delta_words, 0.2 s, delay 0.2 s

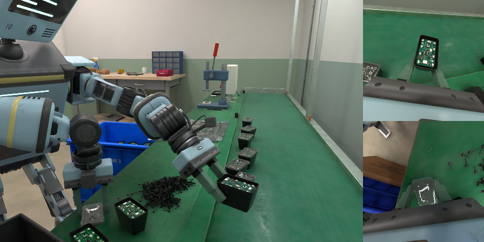R -230 376 548, -1 100 -1, 95 1 32, 51. L 96 289 479, 62 63 -46, -60 1 -80, 43. Camera 390, 0 26 97, 100 0 0

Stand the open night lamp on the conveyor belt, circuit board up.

R down 3 close 10 L right 3 down 17 near 4 tipnear 1 ccw 1 tipright 1 close 12
